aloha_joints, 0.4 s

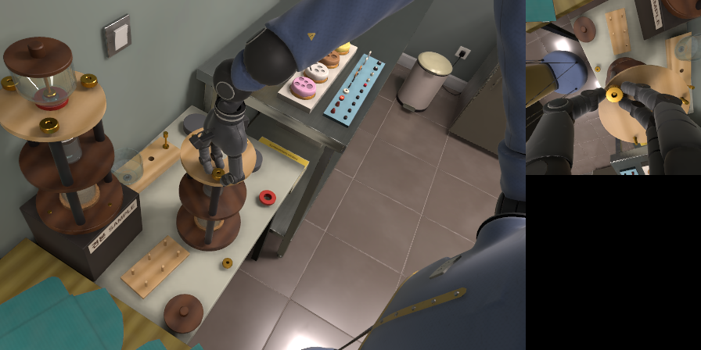R joints 145 4 -136 113 -34 37 -151, 647 58 1096, 0 0 -100, 97 -23 0, 22, tips 0 -23 177, 15 22 178, -15 20 179. Torso joints 649. Camera 298 517 1816, 29 -56 -77, -75 -64 18
[2.525, 0.070, -2.366, 1.978, -0.593, 0.640, -2.642, 0.15, 0.000, -0.023, 0.177, 0.015, 0.022, 0.178, -0.015, 0.020, 0.179, 0.649]

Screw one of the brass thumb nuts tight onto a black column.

[2.476, 0.117, -2.293, 1.974, -0.702, 0.623, -2.441, 0.03, 0.000, -0.018, 0.175, 0.015, 0.019, 0.178, -0.015, 0.017, 0.178, 0.648]
